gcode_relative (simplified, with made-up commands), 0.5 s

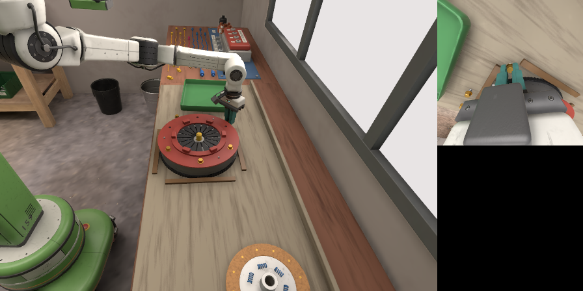R 836 281 67, 0 0 -100, 75 -66 0, 13. Base. Camera 750 -564 696, 4 73 -68, 100 0 6

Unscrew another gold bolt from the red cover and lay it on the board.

G91 G1 X-0.2 Y-0.3 Z-4.8 A0.0 B0.0 C0.0 S24.0
